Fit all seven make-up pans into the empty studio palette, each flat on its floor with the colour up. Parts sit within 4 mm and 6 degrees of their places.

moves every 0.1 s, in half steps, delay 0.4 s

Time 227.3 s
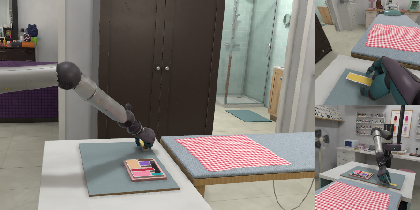C513 R493643656487582556598500522020t515522625i515571626m506543574r490540566l479539560e422551566

Ri500498500
Rt500504499i501495498r500500499l500500499
Rt500506498i501492497m500500497r500500497l500500497
hold
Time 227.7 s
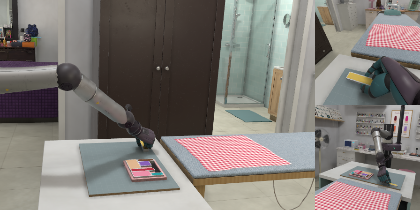C513 R493643656487581557598500522011t515528625i515564626m506543574r490540566l479539560e423552565

Rt501509498i501491498m500500497r500500497
Rm500500497r500500497l501501498
Rt501509498m500500497l501501498
Rm500500497r500500497l501501498
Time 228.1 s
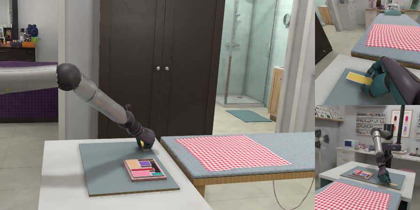C513 R493643656487581557598500522010t515529625i515563625m506543573r490540564l479539558e423552565

R498492499m500500497l500500498
R498482499
R498466499m500501498r500501498l500501498
R500452496
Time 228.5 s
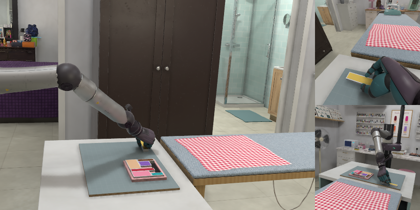C513 R493643656487581557598500522009t515529625i515563626m506544569r490540561l479540555e423552565

R502446480
R508448461500498500500
R516462426
R521476400502496501500
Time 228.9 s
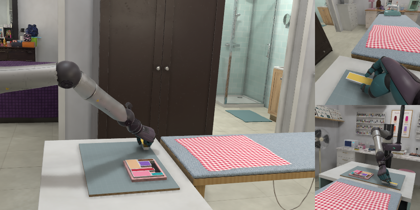C513 R493639656487581557598500522010t515529625i515563626m506544566r490541559l478541553e422548565

R527488378502496501500
R526494370501496503500
R527498369499496502500
R527498369499496502500
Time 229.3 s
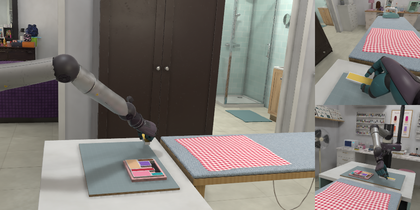C513 R494632648487582556597500522010t515529625i515563626m506545566r490541558l479541553e422544560

R529498370
R529500370499496502500e478544412
R529504370e479550422
R527512373501496503500e480552436
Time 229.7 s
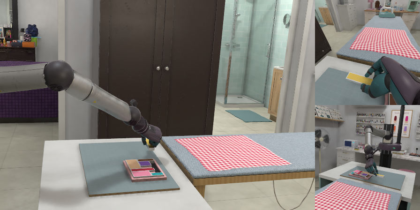C513 R499631626485581556597501525010t515529625i515563626m506545566r490541558l479541553e422547541

R524520392e482548454
R516526417
R508526452
R504520477
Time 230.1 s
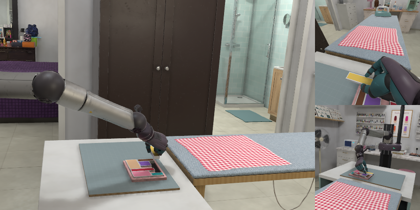C513 R505632604483582555596502526010t515529625i515563626m506545566r490541558l479541553e418554525

hold
hold
hold
hold
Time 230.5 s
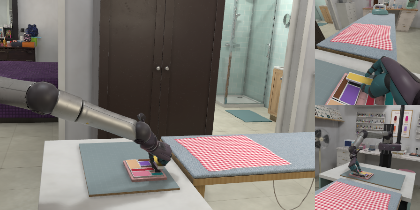C513 R508636590482581556596503527010t515529625i515563626m506545566r490541558l479541553e416561519

hold
hold
hold
R496498503
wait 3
R497500498496500495500
R496504495492500493500
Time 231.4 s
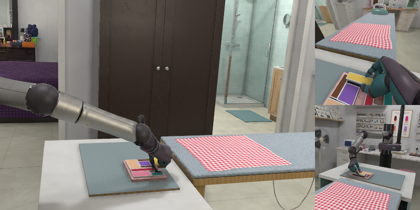C513 R508637590482581556596503527010t515529625i515563626m506545566r490541558l479541553e416563519

R496506495
R497506498
R497504505
R495502509
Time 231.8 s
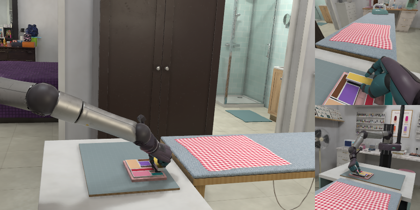C513 R508638590483582555596502527010t515529625i515563626m506545566r490541558l479541553e416562519

R496502507503500499500
R496502503506500501500
R497502498
R495502497
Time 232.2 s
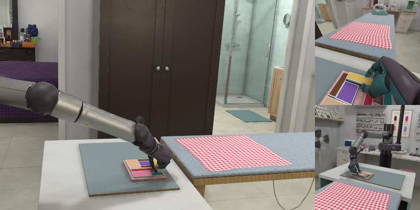C513 R508639590484583553596501527010t515529625i515563626m506545566r490541558l479541553e416562518

R495500497
R495500497
R497502498
R498504499
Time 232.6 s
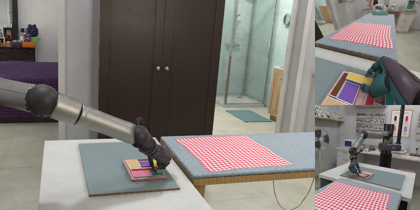C513 R507640590484582555596501527010t515529625i515563626m506545566r490541558l479541553e416563518

R497504501
R497502501
hold
hold
